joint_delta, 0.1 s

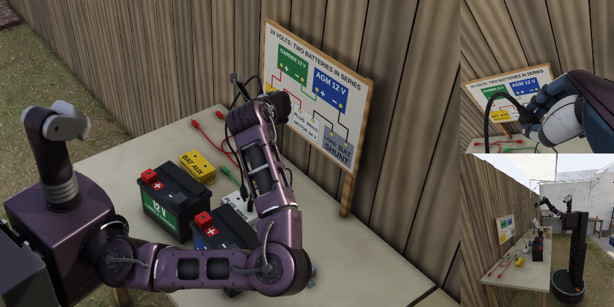R joints 132 64 -86 116 88 -65 108, 470 -149 1410, 37 76 -53, 90 -44 0, 12, tips 13 27 104, 20 51 106, 5 51 105, -8 36 47, -18 35 42. Torso joints 740. Base. Camera -298 -782 2115, 55 52 -65, 69 -73 0

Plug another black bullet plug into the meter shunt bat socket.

R500500500500500500500488t503517494i498491497m500492497r500499500l500500500 B500500500
